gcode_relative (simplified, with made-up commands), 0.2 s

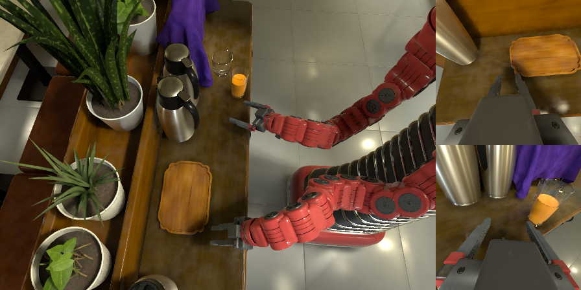R 642 -122 66, 72 -51 -47, -55 -83 7, 80. L 702 339 105, 65 0 -76, 0 -100 0, 30. Camera 697 458 1002, 2 -42 -91, -100 -7 1

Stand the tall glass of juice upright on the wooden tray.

T1 G91 G1 X-21.6 Y-32.1 Z1.7 A0.6 B-1.4 C-1.6 S79.5
T2 G91 G1 X-0.1 Y0.2 Z0.0
